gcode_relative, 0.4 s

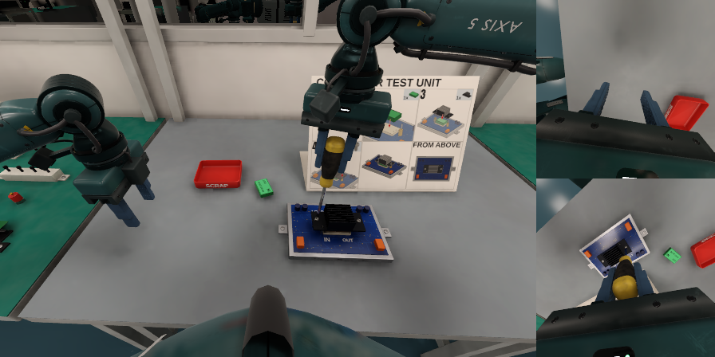R 407 -109 1012, 0 0 -100, 36 93 0, 29. L 384 250 918, 0 -1 -100, 100 -4 0, 56. Base. Head 0 43. Camera 112 0 1248, 73 0 -68, 0 -100 0

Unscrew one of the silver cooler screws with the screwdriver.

T1 G91 G1 X2.1 Y0.6 Z-1.0 A0.0 B-0.1 C-50.7 S0.0
